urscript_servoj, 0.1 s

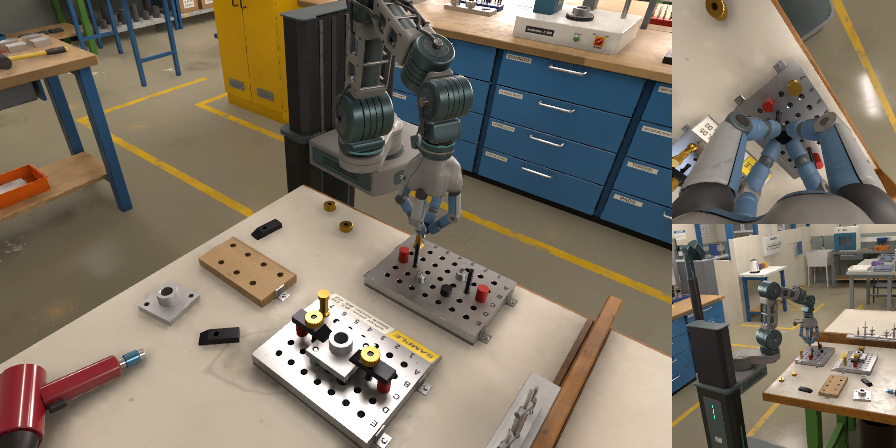R joints 62 -41 -1 121 1 60 -34, 415 -254 134, -1 0 -100, 97 23 -1, 15, tips 0 -18 155, 17 0 155, 0 16 155, -17 0 155. Torso joints 582. Base. Camera 838 -917 703, -57 56 -60, 70 72 0
servoj([1.0833, -0.7225, -0.0120, 2.1067, 0.0117, 1.0513, -0.6014])
rq_move(231)
set_thumb([0.000, -0.018, 0.155])
set_index([0.017, 0.000, 0.155])
set_middle([0.000, 0.016, 0.155])
set_ring([-0.017, 0.000, 0.155])
set_torso([0.582])
set_base([0.000, 0.000, 0.0000])

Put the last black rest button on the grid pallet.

servoj([1.0293, -0.7223, 0.0768, 2.1379, 0.0019, 0.9273, -0.5403])
rq_move(255)
set_thumb([0.000, -0.003, 0.146])
set_index([-0.009, 0.000, 0.138])
set_middle([0.000, -0.010, 0.137])
set_ring([0.010, 0.000, 0.137])
set_base([0.000, 0.000, 0.0001])
